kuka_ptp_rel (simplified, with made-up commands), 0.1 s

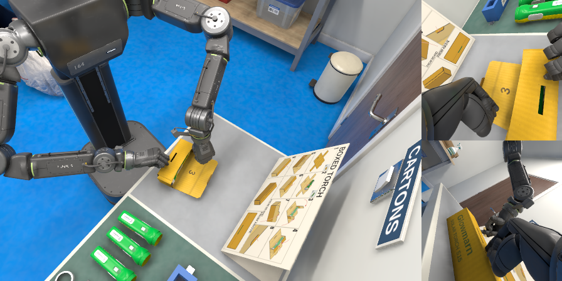R joints 37 45 -71 108 7 -6 26, 490 -18 70, 52 43 -74, 23 76 61, 0, tips 18 37 67, 15 39 104, 5 37 63, -8 33 56, -18 33 50. L joints 94 24 -120 87 82 -52 54, 536 83 58, -36 9 -93, -90 23 37, 0, tips 17 -37 68, 15 -39 104, 5 -36 62, -8 -34 56, -19 -32 50. Torso joints 728. Base. Camera 865 -252 917, -34 41 -84, 69 72 8

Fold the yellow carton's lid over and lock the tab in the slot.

L: PTP_REL {A1 -0.92, A2 -1.20, A3 0.72, A4 -3.69, A5 1.61, A6 -0.09, A7 -2.87}
